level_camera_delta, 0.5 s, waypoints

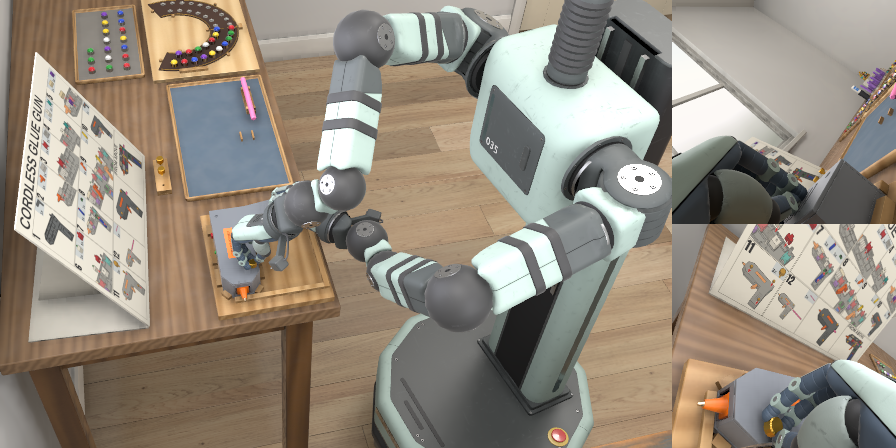R -96 1032 869, 1 100 -1, -89 1 46, 0, tips 2 36 101, 20 44 104, 2 45 104, -9 36 47. L -54 1036 1012, -59 68 44, 54 73 -41, 0, tips 12 -41 102, 19 -43 106, 3 -43 106, -11 -40 103. Base. Camera 1096, 3 73 68, 100 -4 0

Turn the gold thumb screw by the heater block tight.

R498499501500500500500t514519492i497490496m502489494r500500500 L500510500499500498501t501501501i499506498m500505498r501502500 B500500500
